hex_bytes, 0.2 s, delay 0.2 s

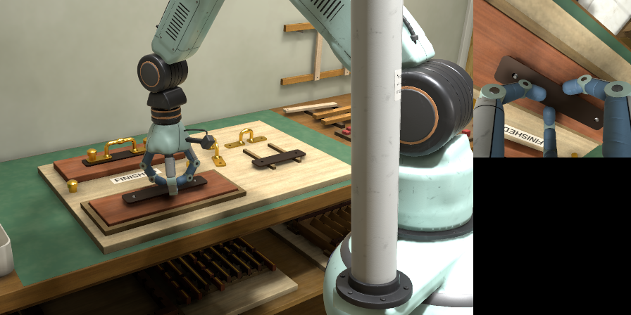R -123 531 1057, 5 100 -3, -80 2 -59, 30, tips 0 -18 128, 25 10 132, -23 8 131. Base. Camera 575, 1 40 92, 100 -2 0

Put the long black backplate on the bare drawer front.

7FE801805800800800E40800800800800800800800800800800800800
